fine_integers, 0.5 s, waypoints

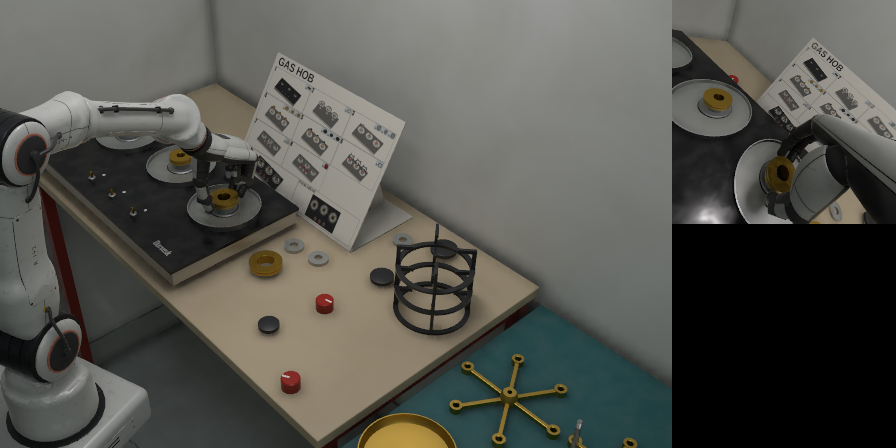R 615 23 91, -2 0 -100, 99 -14 -2, 62, tips 21 25 176, 34 108 178, 9 109 178, -15 60 80, -31 60 73. Base. Camera -591 -940 1187, 69 39 -61, 49 -87 0
61485,2274,9119,-23611,-20523,154,6197,2134,2539,17633,3380,10838,17804,918,10894,17781,-1458,6016,8001,-3139,5970,7261,0,0,0

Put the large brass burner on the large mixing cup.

61493,2275,9126,-23609,-20521,157,6617,2135,2320,17634,3379,10983,17804,918,11050,17781,-1432,5730,9196,-3013,5504,8241,-10,-16,0
